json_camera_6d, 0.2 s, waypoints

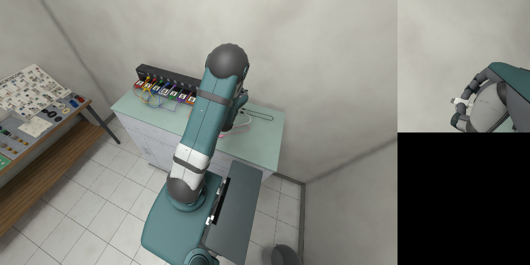R 201 -235 793, -15 -84 53, 99 -12 9, 2, tips 19 35 106, 19 58 108, 7 45 63. Base. Head -66 55. Camera 784, 0 -57 -82
{"arm": {"position": [0.201, -0.235, 0.793], "rotation": [0.008, -0.534, -0.845, 0.989, -0.122, 0.087], "gripper": 0.002, "thumb": [0.019, 0.035, 0.106], "index": [0.019, 0.058, 0.108], "middle": [0.007, 0.045, 0.063]}, "base": [0.000, 0.000, 0.000], "head": [-1.151, 0.959]}

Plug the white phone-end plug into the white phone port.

{"arm": {"position": [0.209, -0.265, 0.747], "rotation": [0.034, -0.387, -0.921, 0.989, -0.121, 0.088], "gripper": 0.000, "thumb": [0.021, 0.055, 0.093], "index": [0.022, 0.040, 0.095], "middle": [0.007, 0.045, 0.063]}, "base": [0.000, 0.000, 0.000], "head": [-1.150, 0.959]}
